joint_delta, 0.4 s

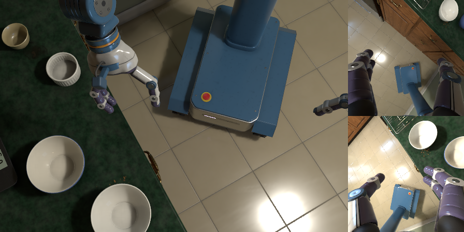R joints 162 13 90 13 -50 66, 623 -227 297, 38 34 -86, 23 -94 -26, 81, tips 0 -54 146, 12 44 147, -12 44 147. L joints 172 7 94 9 -58 76, 570 212 342, 34 -24 -91, -18 -97 19, 126, tips 0 75 145, 12 -74 147, -12 -74 147. Torso joints 739. Camera 850 -65 1068, -28 -8 -96, -27 96 0

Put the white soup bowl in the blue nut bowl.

R433539505566591561469t500514500i500481500m500481500 L500500500500500500500
